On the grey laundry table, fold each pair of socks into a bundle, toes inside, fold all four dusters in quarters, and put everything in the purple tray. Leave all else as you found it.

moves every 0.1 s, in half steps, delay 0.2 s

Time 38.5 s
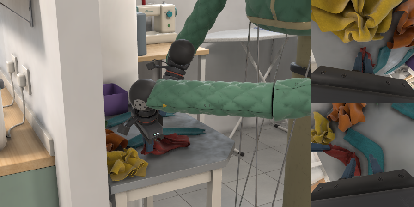C517 R504621603466591477481517597041e529595739 L495633560501590544452462579005e615571500

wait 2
R504502489504508503503
R509508473509514506505e502516441
R512512460511518506500e503518423
R513514456511518504500e507520416
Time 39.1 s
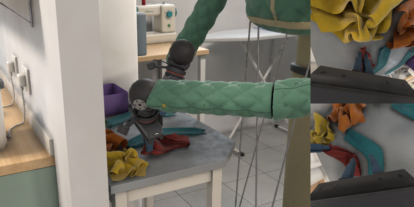C517 R504621603466591478481517597041e529596737 L495634560501590543452463579005e615571500

R515516454511518504500e511520415
R513518458511518506505
R506518469511518506500
R502522478511516506500
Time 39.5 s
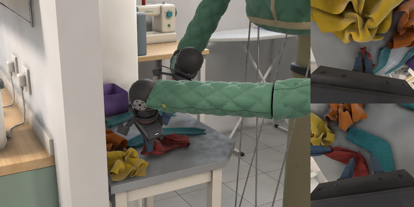C517 R507625592460591492495507600046e531601720 L495634560501590543452463579005e615571500

R497528487505510503500
R493532496
R492530500
R494526501500500500500
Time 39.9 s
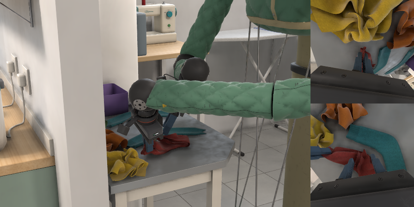C517 R507630587456590503506500600051e534603709 L495634560501590543452463579005e615571500

R498514502
Re491496494
hold
R500496502500500500490
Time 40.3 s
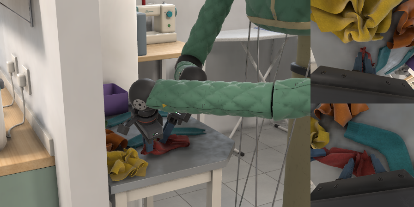C517 R506636586456590503506500600051e536603710 L495633560501590543452463579005e615571500

hold
hold
hold
R502496502500500500490
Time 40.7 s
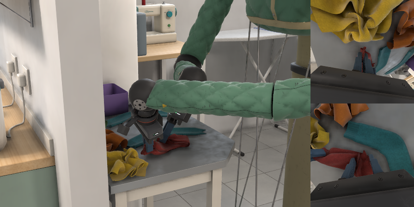C517 R506636586456590503506500600041e535603710 L495634560501590543452463579005e615571500

hold
hold
R502498502498500502490
hold
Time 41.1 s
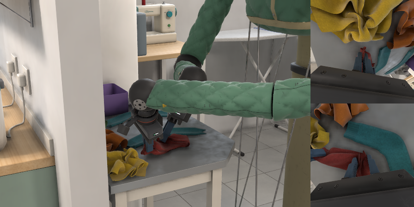C517 R506636586456590503506500600031e535603710 L495634560501590543452463579005e615571500

R502498502500500500500
hold
R500498502500500500490
hold
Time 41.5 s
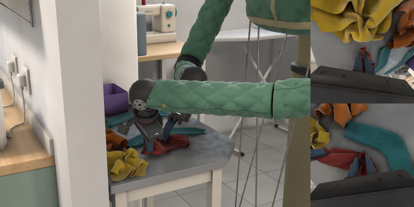C517 R506636586456590503506500600021e535603710 L495634560501590543452463579005e615571500

R502498502500500500497
hold
R502496502500500500504
hold
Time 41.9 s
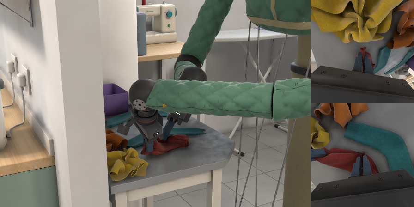C517 R506636586456590503506500600007e535603710 L495634560501590543452463579005e615571500

R500498502500500500495
hold
hold
R502496502
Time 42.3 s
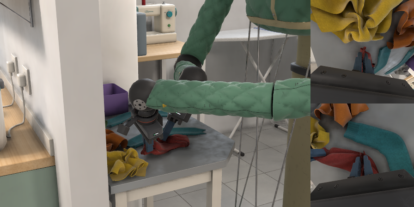C517 R506636586456590503506500600011e535603710 L495634560501590543452463579005e615571500

hold
hold
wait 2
R508488500500490500500
R516478499500480500500
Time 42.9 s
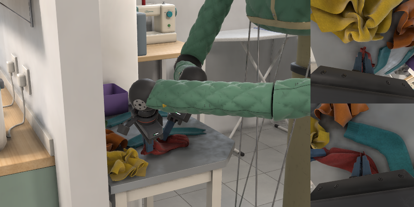C517 R506636586456590503506500600004e535603710 L495634560501590543452463579005e615571500

R521474498498478500500
R523478499498478500500
R521490498500478500500
R519502496500478500500
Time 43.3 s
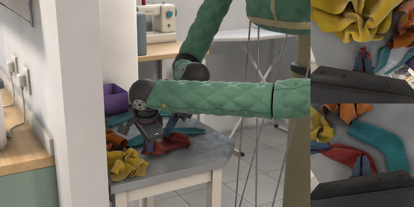C517 R509633586456590498495500600004e533602712 L495634560501590543452463579005e615571500

R517510495500478500500e480490508
R515512495500476500500
R511510498500478500500
R508508500498480500510
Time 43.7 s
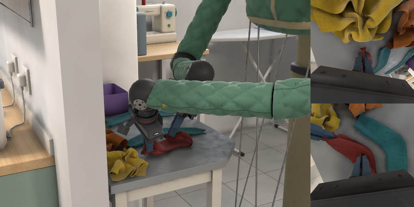C517 R513633584457590491479500598004e530600714 L495634560501590543452463579005e615571500

R506504501498486500509
hold
R500496502500500500497
R500496502500500500493
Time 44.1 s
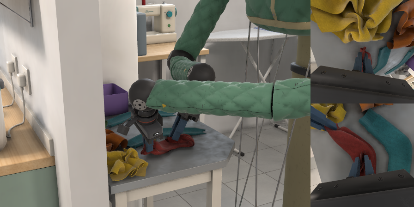C517 R514635584458590485465500594014e527599717 L495634560501590543452463579005e615571500

hold
R502498502500500500507
hold
hold
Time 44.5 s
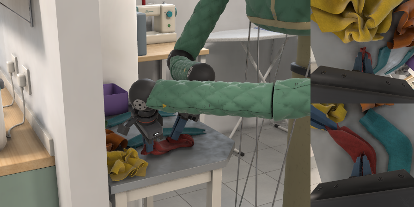C517 R514635584459590485465500594006e527599717 L495634560501590543452463579005e615571500

hold
R502498502500500500513
hold
R499494504500500500507
